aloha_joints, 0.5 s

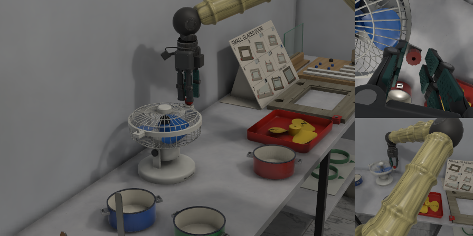R joints 130 38 42 91 -59 -73 -138, 810 -296 221, 0 -1 -100, -13 -99 1, 33. Torso joints 580. Camera 294 1286 822, 31 -87 -38, -95 -32 -2
[2.276, 0.670, 0.730, 1.586, -1.022, -1.268, -2.411, 0.29, 0.580]

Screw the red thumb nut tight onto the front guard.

[2.242, 0.692, 0.780, 1.581, -1.056, -1.294, -2.716, 0.10, 0.581]
